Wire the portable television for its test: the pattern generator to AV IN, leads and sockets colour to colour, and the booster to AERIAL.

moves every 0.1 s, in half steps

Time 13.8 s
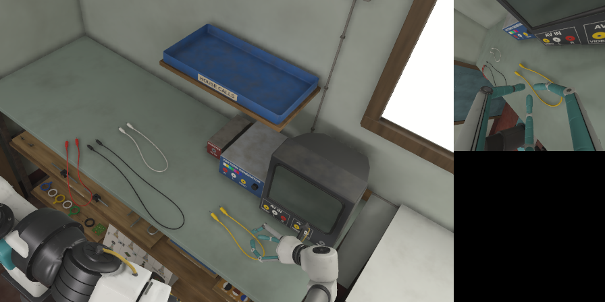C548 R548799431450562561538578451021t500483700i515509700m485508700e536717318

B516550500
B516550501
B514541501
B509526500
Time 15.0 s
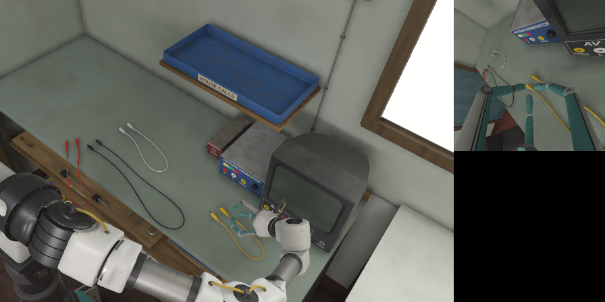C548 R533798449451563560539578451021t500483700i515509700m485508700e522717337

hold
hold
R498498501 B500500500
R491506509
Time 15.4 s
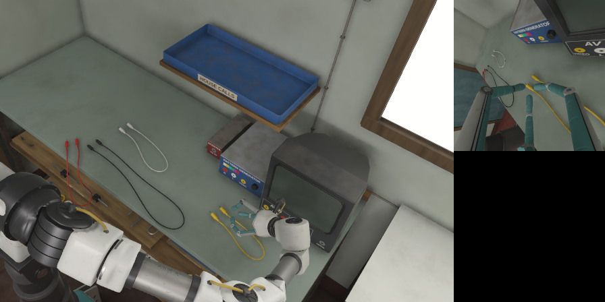C548 R533798450451563560539578451021t500483700i515509700m485508700e521717337

R484518522
R479532536
R475542547
R471546552
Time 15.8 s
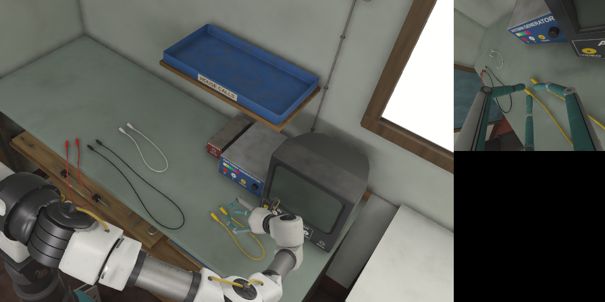C548 R530804456450563560539578451021t500483700i515509700m485508700e521721342

R469548553501500497500
R473544546
R477538537
R484532525
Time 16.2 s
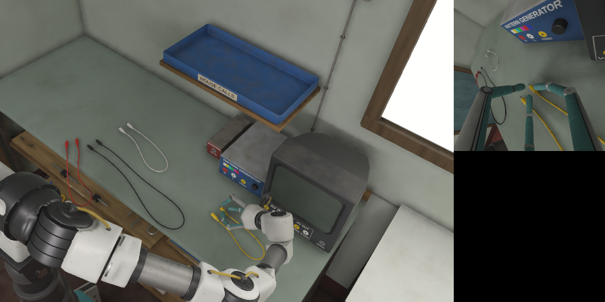C548 R526812464451563560540578451021t500483700i515509700m485508700e521727349

R489526513
R493522504
R496516500
R497508499
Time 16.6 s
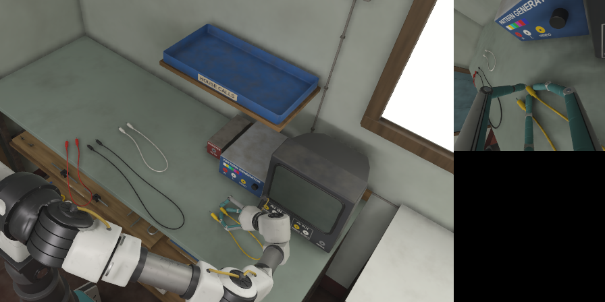C548 R525816465451563560540578451020t500483700i514507699m485507699e520730351

R497504499
Rm499503501
Ri501503501
Ri502504501m499505501
Ri502505501
R496500500m499506501
R494496501i502505502
Ri502506502m499506501
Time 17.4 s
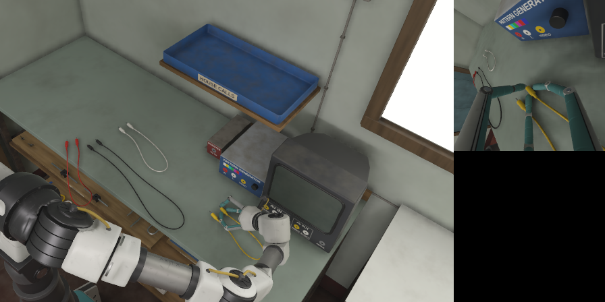C548 R525816465451563560540578451020t500483700i514507699m486507699e520730351

R494498501m498506501
R494506501
R494512501t500503500i499501501m501501501
Rt500505500i497499501m503499501
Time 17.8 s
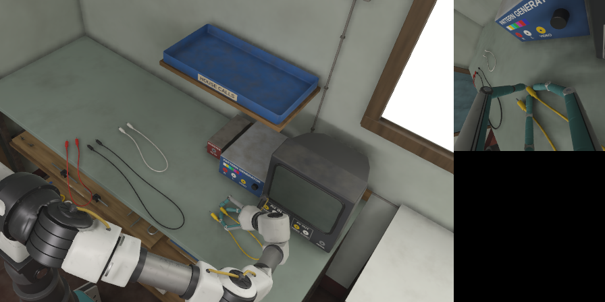C548 R525816466451563561540578451019t500483700i514507699m486507699e520730351

Ri497500501m503499501
R496506500t500504499i495500499m504500500
Rt500505498i493499498m506500498
R495496498t500506497i491499497m508499497
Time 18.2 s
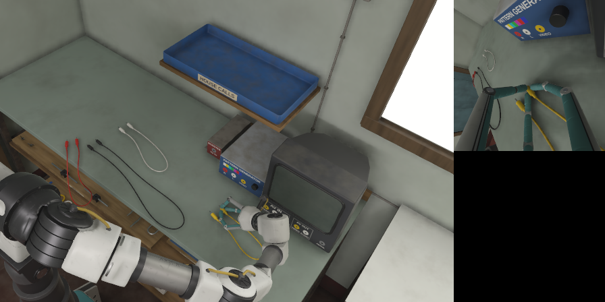C548 R524817466451563561540578451009t500489699i511502699m489502698e520731352

R496488497t500505498
R496480497
R497470499t500502500i492497497
R499460498
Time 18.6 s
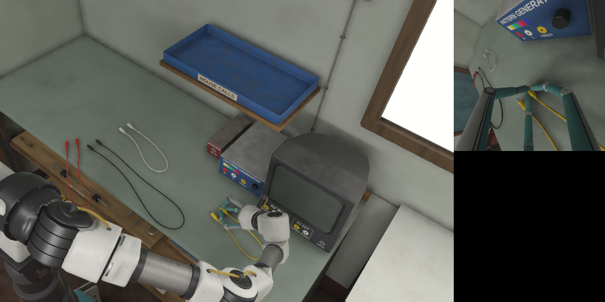C548 R524815466451563560540578451007t500492698i510503699m489504698e520729350

R501452497t500501500m508498497
R500452496
R500458496i491498497
R498472496m508498498
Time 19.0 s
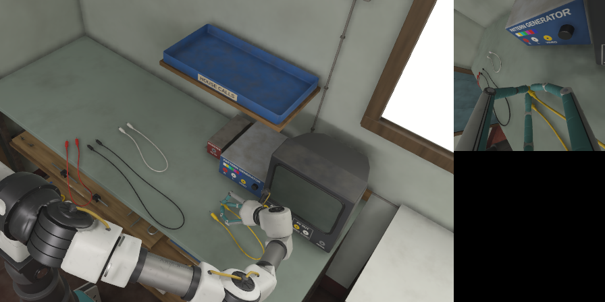C548 R525807465451563560540578451007t500491698i510503698m489503698e521725348

R499486498
hold
hold
hold
R497480499
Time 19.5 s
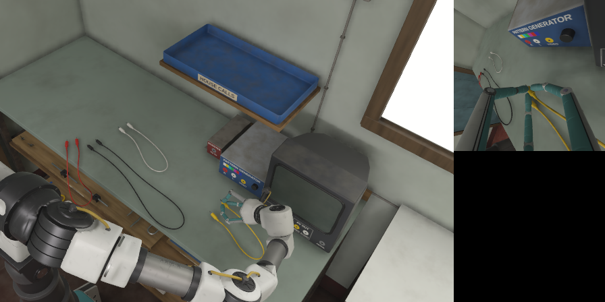C548 R525806465451563560540578451007t500491698i510503698m489504698e521725347

R499466498500504500500t500501500m509498497
R504458495502514499500e503474471
R508466494503524501500i491498497e498474458
R513476491503534501500
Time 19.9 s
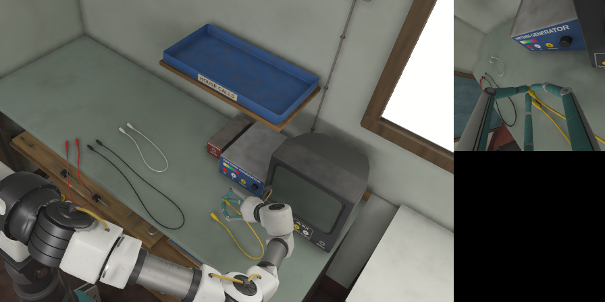C548 R526800465456563564536578449007t500491698i510503699m489504698e522721343

R515484490505540502500
R517488489504544500500
R517488489504546500500
R518488488504546500500m509499497
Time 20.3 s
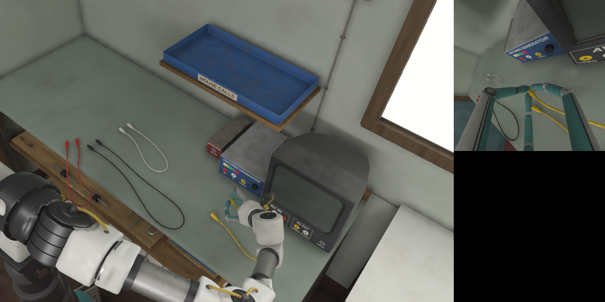C548 R531798464473561575522579443007t500491698i510503699m489504698e520717333

R518492488503546501500
R519494490503544501500
R518494491502544499500i490499497m509498497
R518496491502546499500
